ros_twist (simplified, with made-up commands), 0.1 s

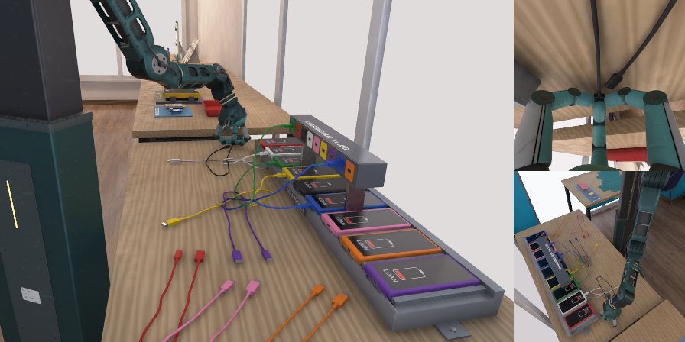R 544 -195 10, 35 6 -93, 33 93 18, 7, tips 0 -17 136, 15 9 136, 1 0 130. Base. Camera -693 -624 412, 90 25 -36, 28 -96 4

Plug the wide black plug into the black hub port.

twist: {linear: {x: 0.001, y: -0.002, z: 0.053}, angular: {x: 0.00, y: 0.00, z: 0.00}}
gripper: {position: 0.000}
thumb: {thumb_x: 0.000, thumb_y: 0.000, thumb_z: 0.000}
index: {index_x: -0.012, index_y: -0.001, index_z: 0.001}
middle: {middle_x: 0.000, middle_y: 0.000, middle_z: 0.000}
cmd_vel: {linear: {x: 0.000, y: 0.000}, angular: {z: 0.00}}
